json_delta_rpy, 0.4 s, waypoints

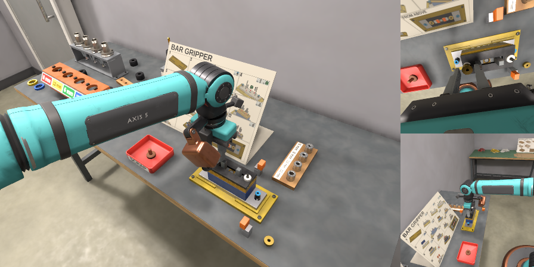R 551 -270 123, 0 0 -100, -28 -96 0, 32. Camera 90 -457 666, 66 32 -68, 37 -93 -9

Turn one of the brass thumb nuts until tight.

{"arm": {"position": {"x": 0.2, "y": 0.5, "z": 0.2}, "rotation": {"roll": 0.1, "pitch": 0.2, "yaw": 6.1}, "grip": 0.26}}
